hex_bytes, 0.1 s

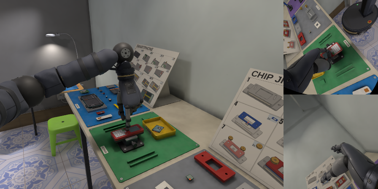R 228 121 -10, 25 -10 96, 87 -41 -27, 96, tips 15 -12 123, 21 106 124, 4 106 125, -13 107 122, -28 104 102. L -66 325 596, -21 91 36, -47 -42 78, 0, tips 33 -78 94, 27 -109 121, 5 -40 64, -10 -38 59, -22 -37 55. Camera 406, 0 38 93, 100 -1 0

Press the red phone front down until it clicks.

8027FF7F48008008000008008008008008008008008008008008008008008008008047F882E800800800FFF800800800800800800800800800800800800800800800
